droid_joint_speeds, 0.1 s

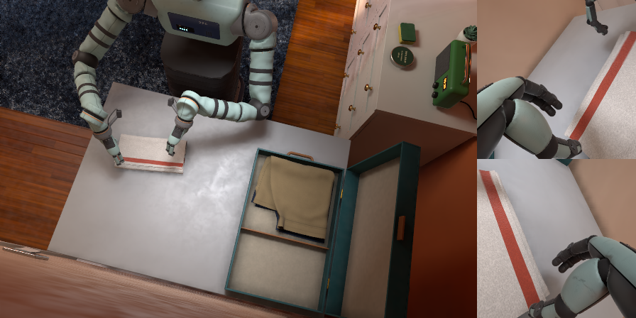R joints 51 41 -24 91 81 -91 27, 596 -189 80, -6 -3 -100, 82 57 -7, 55, tips 13 6 105, 18 73 105, 3 73 105. L joints 57 24 -40 110 59 -114 88, 528 17 116, 6 -3 -100, -97 22 -7, 45, tips 13 -10 104, 18 -68 105, 3 -68 105. Torso joints 185. Base. Camera 991 271 1495, -32 -1 -95, -21 98 7

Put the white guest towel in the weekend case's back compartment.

[-0.08, 0.02, 0.09, -0.02, 0.29, 0.11, -0.66, 0.32, 0.000, 0.000, 0.000, 0.000, 0.000, 0.000, 0.000, 0.000, 0.000, -0.16, 0.19, -0.08, 0.51, -0.22, 0.27, -0.26, 0.44, 0.000, 0.000, 0.000, 0.000, 0.000, 0.000, 0.000, 0.000, 0.000, 0.000, 0.000, 0.000, 0.00]
